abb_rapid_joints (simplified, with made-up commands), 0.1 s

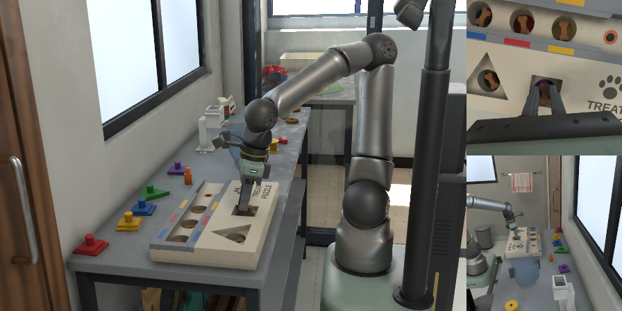R joints -75 -25 -41 134 -25 56 32, 333 103 66, 20 6 -98, 25 -97 0, 18. Torso joints 306. Camera 107 1162 569, 21 -92 -33, -98 -21 -3
MoveAbsJ [-74.6,-25.1,-41.4,133.5,-24.5,56.3,31.8], v10, fine, tool0;
g_MoveTo 17.9;
Set_torso [306.2];

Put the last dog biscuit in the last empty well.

MoveAbsJ [-74.4,-24.3,-42.2,135.0,-24.7,53.9,31.6], v80, fine, tool0;
g_MoveTo 15.0;
